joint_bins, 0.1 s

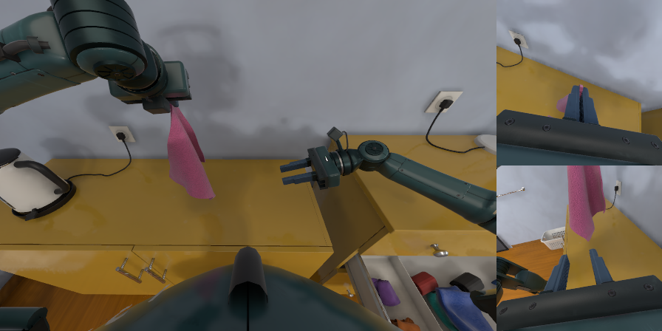R joints 51 60 -61 107 136 -50 -74, 428 -104 469, 1 95 -32, 100 -1 1, 35. L joints 103 43 -74 126 59 -104 83, 479 171 650, 77 14 -62, 18 -98 0, 3. Torso joints 427. Base. Head 0 43. Camera 111 0 798, 73 0 -68, 0 -100 0

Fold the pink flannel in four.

127 114 128 117 126 131 126 82 128 128 128 128 128 128 128 3 128 128 128 128 128 128
